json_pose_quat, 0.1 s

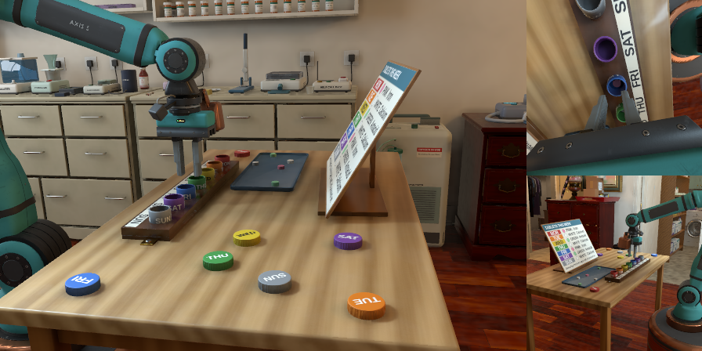R 430 -69 839, 0 0 -100, -94 34 0, 26. Camera 489 -1068 1091, 9 96 -26, 99 -10 -3
{"arm": {"position": [0.430, -0.069, 0.839], "rotation": [0.001, -0.573, 0.819, 0.000], "gripper": 0.026}}

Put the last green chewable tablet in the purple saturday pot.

{"arm": {"position": [0.481, -0.042, 0.856], "rotation": [0.001, -0.574, 0.819, 0.001], "gripper": 0.029}}
